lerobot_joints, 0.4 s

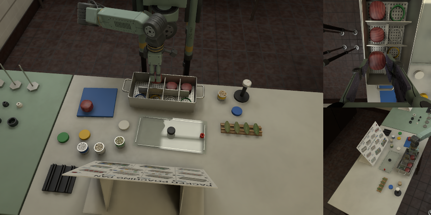R joints 72 107 -58 129 -56 102 -24, 529 -5 119, 0 0 -100, 100 0 0, 44. Torso joints 609. Base. Camera 1271 94 933, -57 -6 -82, -10 99 0
{"j1.pos": 71.8, "j2.pos": 107.3, "j3.pos": -58.1, "j4.pos": 129.3, "j5.pos": -56.0, "j6.pos": 101.6, "j7.pos": -23.9, "grip.pos": 37, "t1.pos": 609.0, "forward.pos": 0.0, "left.pos": 0.0, "turn_left.pos": 0.0}

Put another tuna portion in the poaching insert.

{"j1.pos": 71.9, "j2.pos": 106.3, "j3.pos": -60.1, "j4.pos": 131.2, "j5.pos": -57.7, "j6.pos": 100.0, "j7.pos": -23.4, "grip.pos": 36, "t1.pos": 608.7, "forward.pos": 0.2, "left.pos": -0.1, "turn_left.pos": 0.0}
